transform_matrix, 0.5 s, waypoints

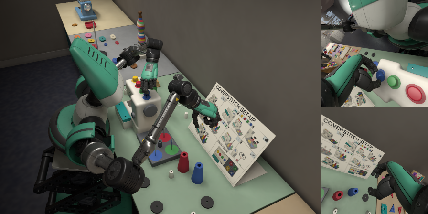R 558 -259 326, 1 0 -100, 100 0 1, 37, tips 15 21 124, 24 73 126, 7 73 125, -10 41 65, -21 39 60. L 374 88 267, 0 0 -100, 39 92 0, 24, tips 15 -22 124, 22 -62 124, 7 -61 123, -10 -40 66, -21 -39 60. Base. Camera 285 -954 1008, 12 77 -63, 99 -15 0
right matrix: -0.003 1.000 0.011 0.558 1.000 0.003 0.000 -0.259 0.000 0.011 -1.000 0.326; gripper: 0.037; thumb: 0.015 0.021 0.124; index: 0.024 0.073 0.126; middle: 0.007 0.073 0.125; ring: -0.010 0.041 0.065; little: -0.021 0.039 0.060
left matrix: -0.922 0.387 0.001 0.374 0.387 0.922 -0.001 0.088 -0.001 -0.001 -1.000 0.267; gripper: 0.024; thumb: 0.015 -0.022 0.124; index: 0.022 -0.062 0.124; middle: 0.007 -0.061 0.123; ring: -0.010 -0.040 0.066; little: -0.021 -0.039 0.060
base: 0.000 0.000 0.000

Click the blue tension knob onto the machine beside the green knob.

right matrix: -0.002 1.000 0.010 0.559 1.000 0.002 0.001 -0.260 0.001 0.010 -1.000 0.325; index: 0.024 0.074 0.126; little: -0.021 0.039 0.059
left matrix: -0.922 0.387 0.001 0.371 0.387 0.922 0.000 0.080 -0.001 0.001 -1.000 0.245; gripper: 0.033; index: 0.024 -0.071 0.126; middle: 0.007 -0.071 0.125; ring: -0.010 -0.040 0.067
base: 0.000 0.000 -0.001
